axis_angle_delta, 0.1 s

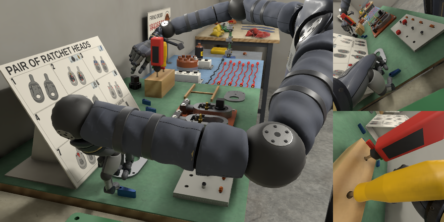R 700 -275 79, 45 11 -89, 19 96 21, 26, tips 15 18 124, 15 75 125, 6 43 74, -10 40 66, -21 39 60. L 460 433 23, -1 0 -100, 5 100 0, 13, tips 18 -27 106, 17 -67 108, 7 -43 74, -10 -40 66, -22 -39 59. Base. Camera 195 964 422, 27 -89 -37, -96 -29 0

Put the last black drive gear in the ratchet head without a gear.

right position: 0.1 0.0 -0.4; gripper: 2.5; thumb: -0.1 0.0 0.0; index: 0.0 0.0 0.0; middle: 0.1 0.0 0.0; ring: -0.1 0.0 0.0; little: -0.1 -0.1 -0.1
left position: 0.0 0.0 0.0; rotation: 0.76 -0.65 -0.02 0.1; gripper: 1.3; thumb: -0.1 0.0 0.1; index: 0.0 0.0 0.0; middle: 0.0 0.0 0.0; ring: 0.0 0.0 -0.1; little: 0.0 0.0 0.0
base: 0.0 0.0 0.0
